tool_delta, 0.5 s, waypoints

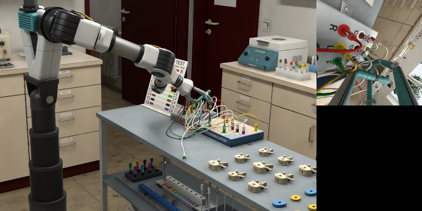R 260 683 2339, 75 60 29, 55 -80 25, 36, tips 0 53 154, 7 7 199, -6 6 198. Base. Camera 763, 0 28 96, 100 -2 0

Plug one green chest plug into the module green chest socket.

R501477511500500500490t500500500i492494496m509495496
